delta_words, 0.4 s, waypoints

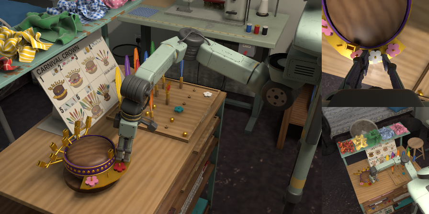R -112 784 911, -18 98 2, 11 0 99, 35. Base. Camera 874, 0 56 83, 100 -1 0

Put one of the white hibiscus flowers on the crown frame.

R left 1 down 3 away 1 tipaway 0 close 35 B500500500
